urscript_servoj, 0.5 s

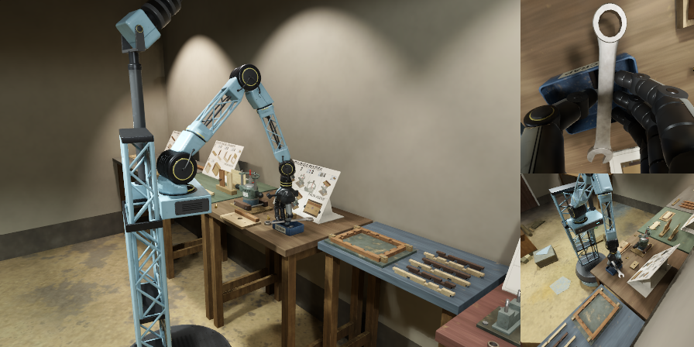R joints -14 39 -11 122 30 21 -107, 596 58 894, 0 6 -100, 11 99 6, 21, tips 0 -26 176, 30 18 179, 0 18 178, -30 18 179. Torso joints 589. Base. Camera -189 -1561 1564, 36 90 -23, 93 -38 -1
servoj([-0.2432, 0.6868, -0.1975, 2.1329, 0.5306, 0.3714, -1.8685])
rq_move(220)
set_thumb([0.000, -0.026, 0.176])
set_index([0.030, 0.018, 0.179])
set_middle([0.000, 0.018, 0.178])
set_ring([-0.030, 0.018, 0.179])
set_torso([0.589])
set_base([0.000, 0.000, 0.0000])

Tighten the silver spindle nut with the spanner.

servoj([-0.2417, 0.6864, -0.1972, 2.1339, 0.5304, 0.3707, -1.8695])
rq_move(251)
set_thumb([0.000, -0.003, 0.167])
set_index([0.030, 0.005, 0.174])
set_middle([0.000, 0.005, 0.174])
set_ring([-0.030, 0.003, 0.173])
set_base([0.000, 0.000, 0.0001])
